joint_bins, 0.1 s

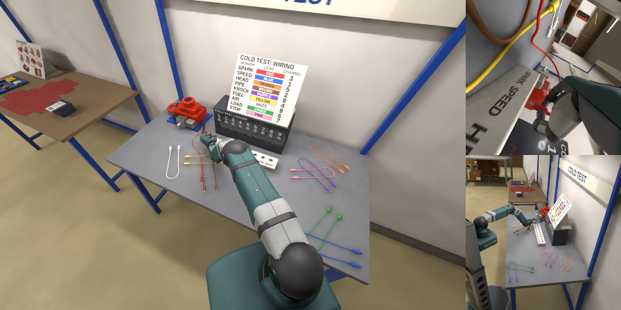R joints -7 82 62 -45 -76, 868 66 80, 83 -49 -26, 53 84 10, 1, tips 19 35 106, 18 56 108, 6 45 63. Torso joints 747. Base. Head -15 49. Camera 15 153 856, 64 -17 -75, -26 -97 0

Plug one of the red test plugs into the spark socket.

128 127 129 128 128 0 128 127 128 128 129 129 128 128 128 128 128 128 128 128 128
